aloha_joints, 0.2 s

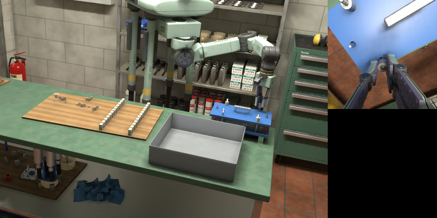R joints -75 104 82 100 75 95 45, 686 192 149, 0 0 -100, -95 -30 0, 16. Torso joints 602. Base. Camera 1988 -1041 870, -80 43 -42, 45 89 7
[-1.304, 1.812, 1.426, 1.752, 1.307, 1.661, 0.791, 0.13, 0.602, 0.000, 0.000, 0.000]

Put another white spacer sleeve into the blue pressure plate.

[-1.305, 1.803, 1.435, 1.759, 1.316, 1.651, 0.787, 0.10, 0.602, 0.000, 0.000, 0.000]
